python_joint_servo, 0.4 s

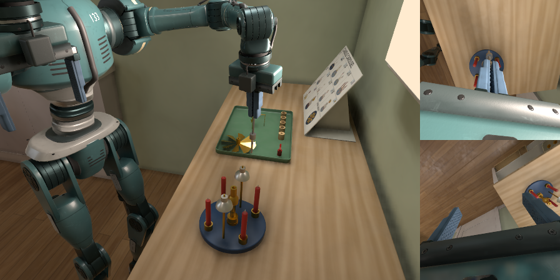R joints 128 56 -100 116 -61 100 -120, 362 -229 404, 0 0 -100, 0 100 0, 110. L joints 97 25 -91 74 91 -99 -43, 549 154 287, 1 13 -99, 100 -3 0, 3. Torso joints 499. Base. Camera 815 -423 598, -48 70 -53, 83 56 -1
right.servo_j([2.240, 0.977, -1.751, 2.018, -1.072, 1.751, -2.088])
right.gripper.move(0.110)
left.servo_j([1.701, 0.432, -1.590, 1.289, 1.587, -1.731, -0.751])
left.gripper.move(0.003)
torso.move(0.499)
base.move(0.000, 0.000, 0.000)

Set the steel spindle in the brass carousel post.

right.servo_j([2.239, 0.978, -1.751, 2.019, -1.072, 1.750, -2.088])
left.servo_j([1.722, 0.151, -1.560, 1.035, 1.597, -1.767, -0.722])
left.gripper.move(0.000)
